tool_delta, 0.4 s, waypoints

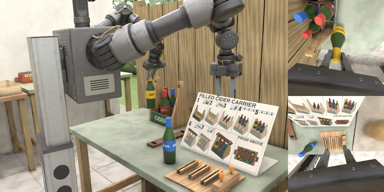R 310 252 1025, 1 100 -1, 79 -1 -62, 42. L 24 282 1656, -21 91 36, -87 0 -50, 28. Camera 592, -1 23 97, 100 5 0

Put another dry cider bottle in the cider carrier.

R500500500500500500500 L481431511508499516472
